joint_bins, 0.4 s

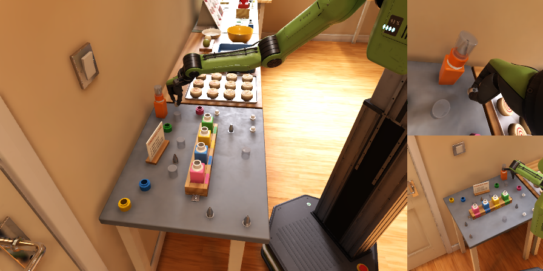R joints 20 34 64 -67 60, 517 -536 41, 0 0 -100, 38 -92 0, 3, tips 15 32 124, 16 56 125, 6 44 64, -10 42 57. Torso joints 803. Base. Camera 742 388 657, -27 -71 -65, -93 37 -2

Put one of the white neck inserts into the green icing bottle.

104 124 207 78 117 0 128 128 128 128 128 128 128 128 128 128 128 128 128 128 128 128
